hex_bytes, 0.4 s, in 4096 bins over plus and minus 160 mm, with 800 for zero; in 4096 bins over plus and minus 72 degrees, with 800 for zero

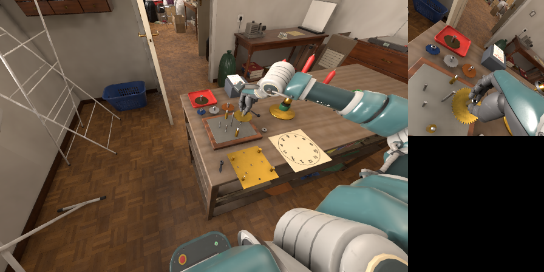R 178 393 477, -1 100 0, -14 0 99, 8, tips 15 33 124, 24 55 125, 7 57 125, -10 43 56, -22 41 51. Base. Head -20 50. Camera 1355, 0 77 64, 100 0 0

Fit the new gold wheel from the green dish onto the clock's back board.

80B7F9849800800800FFF800800800800800800800800800800800800800800800800800800800800
